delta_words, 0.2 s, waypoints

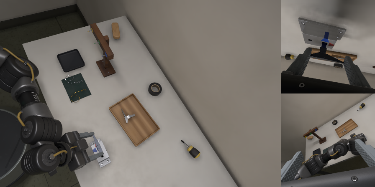R -284 354 50, 67 49 55, 42 36 -83, 110. L -42 728 131, 61 72 34, -49 0 87, 69. Camera 799, 15 89 43, 99 -17 0

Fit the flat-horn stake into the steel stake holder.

R right 0 L down 12 tipaway 0 close 10
